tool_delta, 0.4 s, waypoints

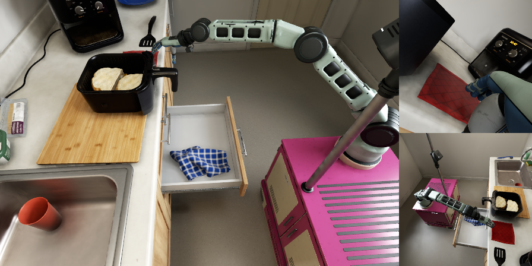R -166 586 907, -40 92 3, -90 -40 16, 81, tips 13 -10 103, 18 89 104, 3 89 106, -11 90 102, -23 86 87. Camera 1543, 0 78 62, 100 1 0

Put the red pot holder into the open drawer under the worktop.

R507514558502503497500i500500500m500500500r500500500l499502499
